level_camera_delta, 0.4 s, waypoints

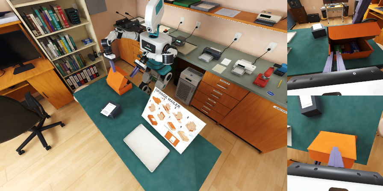R -297 725 922, 10 98 -19, -67 21 72, 0. L -137 797 925, -62 57 -53, -68 -6 73, 10. Base. Camera 920, -1 77 64, 100 2 0

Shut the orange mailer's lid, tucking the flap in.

R506512506500501501500 L463477549509506497490 B500500500
